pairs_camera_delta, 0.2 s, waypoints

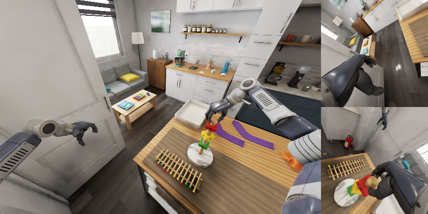R 311 76 621, 0 80 60, -100 -4 6, 34, tips 14 20 124, 24 69 125, 6 69 126, -10 40 66, -21 39 59. L -400 169 601, -3 78 62, -20 61 -77, 74, tips 15 -2 124, 24 -91 125, 7 -91 126, -10 -40 66, -21 -39 60. Base. Head 0 37. Camera 1711, 0 -79 -61

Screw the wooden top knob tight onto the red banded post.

R: position x=+1 y=+0 z=+0 rotation rx=+0.1 ry=+34.8 rz=+26.5 grip=-17 thumb thumb_x=+2 thumb_y=+18 thumb_z=-4 index index_x=-1 index_y=-7 index_z=-2 middle middle_x=+0 middle_y=-6 middle_z=-3 ring ring_x=+0 ring_y=+0 ring_z=-4 little little_x=+1 little_y=+0 little_z=-3 | L: position x=+0 y=+0 z=+0 rotation rx=+0.0 ry=-0.4 rz=-0.3 grip=-1 thumb thumb_x=+0 thumb_y=+0 thumb_z=+0 index index_x=+0 index_y=+0 index_z=+0 middle middle_x=+0 middle_y=+0 middle_z=+0 ring ring_x=+0 ring_y=+0 ring_z=+0 little little_x=+0 little_y=+0 little_z=+0 | base forward=+0 left=+0 turn_left=+0.0 | head pan=+0.1 tilt=+0.0
